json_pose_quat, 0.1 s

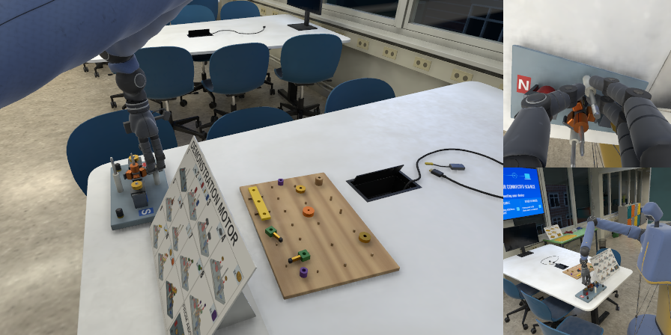R 700 -17 88, -2 -9 -100, -46 -88 9, 2, tips 0 -13 176, 15 12 178, -15 10 178. Base. Camera 123 -710 650, 71 43 -56, 51 -86 -1
{"arm": {"position": [0.700, -0.017, 0.088], "rotation": [0.049, 0.971, -0.235, -0.001], "gripper": 0.002, "thumb": [0.000, -0.013, 0.176], "index": [0.015, 0.012, 0.178], "middle": [-0.015, 0.010, 0.178]}, "base": [0.000, 0.000, 0.000]}

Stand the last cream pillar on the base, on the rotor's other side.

{"arm": {"position": [0.700, -0.017, 0.087], "rotation": [0.049, 0.971, -0.235, 0.000], "gripper": 0.005, "thumb": [0.000, -0.015, 0.176], "index": [0.015, 0.014, 0.178], "middle": [-0.015, 0.012, 0.178]}}
